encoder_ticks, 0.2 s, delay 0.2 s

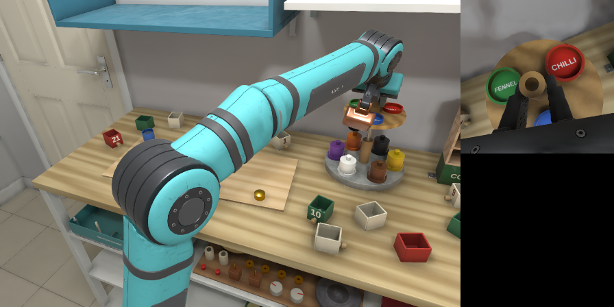R joints 44 11 78 12 53 161, 691 -564 233, 56 -31 -77, -48 -87 0, 23. Camera -154 -244 641, 82 10 -57, 8 -100 -6
2553,2172,2937,2187,2650,3875,23

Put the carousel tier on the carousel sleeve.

2553,2172,2948,2189,2639,3872,0
